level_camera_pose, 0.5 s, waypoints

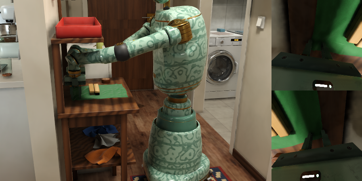R -364 530 1691, -1 100 -1, -98 -1 -19, 31. L -329 531 1493, -1 100 0, 98 1 18, 31. Base. Camera 1324, 0 31 95, 100 0 0
R409633673499600499402499481031 L418633623499600500598501518031 B500500500

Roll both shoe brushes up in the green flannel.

R409634673500600499402500481023 L418633623499600500598501518023
